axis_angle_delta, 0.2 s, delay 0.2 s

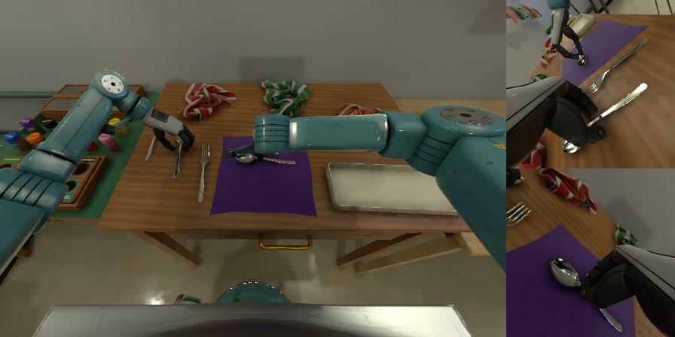R 524 -20 843, 1 0 -100, 100 0 1, 1, tips 15 38 124, 21 54 125, 5 53 125. L 561 237 842, -1 -1 -100, -3 100 0, 28, tips 15 -25 124, 21 -68 125, 4 -68 125. Base. Head 0 55. Camera 165 0 1291, 57 0 -82, 0 -100 0

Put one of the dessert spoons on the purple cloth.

right position: 0.0 0.0 0.0; gripper: 0.4; thumb: 0.0 -0.1 0.0; index: 0.0 0.1 0.0; middle: 0.0 0.1 0.0
left position: 0.0 0.0 0.0; gripper: 1.7; thumb: 0.0 -0.5 0.0; index: 0.0 0.6 0.0; middle: 0.0 0.7 0.0
